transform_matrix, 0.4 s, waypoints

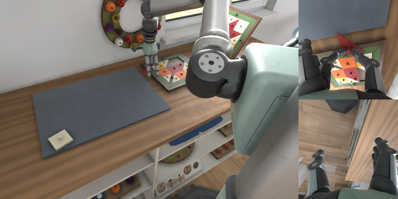R 424 -139 247, -1 -1 -100, 47 88 -1, 126, tips 0 -75 145, 23 74 147, 0 74 147, -23 74 147. L 486 497 71, 0 -1 -100, 89 46 0, 8, tips 0 15 145, 23 -93 137, 0 -11 146, -23 -91 139. Base. Camera -406 295 646, 73 16 -67, 24 -97 3
right matrix: -0.881 0.473 -0.010 0.424 0.473 0.881 -0.009 -0.139 0.004 -0.012 -1.000 0.247; gripper: 0.126; thumb: 0.000 -0.075 0.145; index: 0.023 0.074 0.147; middle: 0.000 0.074 0.147; ring: -0.023 0.074 0.147
left matrix: -0.464 0.886 0.002 0.486 0.886 0.464 -0.012 0.497 -0.012 -0.004 -1.000 0.071; gripper: 0.008; thumb: 0.000 0.015 0.145; index: 0.023 -0.093 0.137; middle: 0.000 -0.011 0.146; ring: -0.023 -0.091 0.139
base: 0.000 0.000 0.000

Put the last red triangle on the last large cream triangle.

right matrix: -0.887 0.462 -0.007 0.423 0.462 0.887 -0.010 -0.139 0.001 -0.012 -1.000 0.248
left matrix: -0.506 0.862 0.008 0.573 0.862 0.506 -0.017 0.436 -0.019 -0.002 -1.000 0.071; gripper: 0.000; thumb: 0.000 0.012 0.144; index: 0.023 -0.088 0.140; middle: 0.000 -0.005 0.144; ring: -0.023 -0.093 0.137
